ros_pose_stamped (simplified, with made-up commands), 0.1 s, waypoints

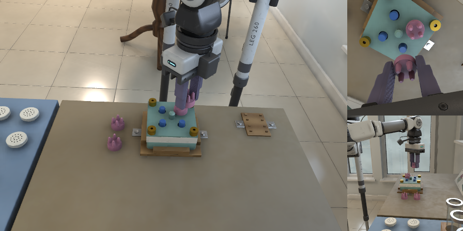R 655 66 132, 0 1 -100, -92 40 1, 30. Base. Camera 1074 155 489, -70 -19 -69, -33 94 8
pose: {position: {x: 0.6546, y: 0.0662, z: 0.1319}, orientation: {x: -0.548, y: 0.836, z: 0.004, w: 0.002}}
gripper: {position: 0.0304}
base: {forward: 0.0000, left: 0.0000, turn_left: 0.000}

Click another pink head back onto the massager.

pose: {position: {x: 0.6569, y: 0.0627, z: 0.1321}, orientation: {x: -0.545, y: 0.838, z: 0.003, w: -0.002}}
gripper: {position: 0.0000}
base: {forward: -0.0001, left: 0.0001, turn_left: 0.000}
